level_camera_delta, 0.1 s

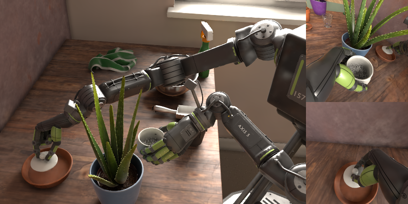R -311 713 645, -21 80 -57, -96 -6 27, 6, tips 15 32 124, 15 61 126, 6 45 63, -10 43 56, -22 42 51. L 6 671 659, -72 63 30, 38 0 92, 79, tips 15 1 124, 21 -91 126, 4 -94 125, -13 -89 122, -27 -91 109. Camera 785, 1 62 78, 100 -2 0

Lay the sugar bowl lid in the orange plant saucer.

R499501499500500500494t501513496i502486496m500500500r500500500l500500500 L500499500500500500485t501473500i500514500m500508500r500505500l500500500
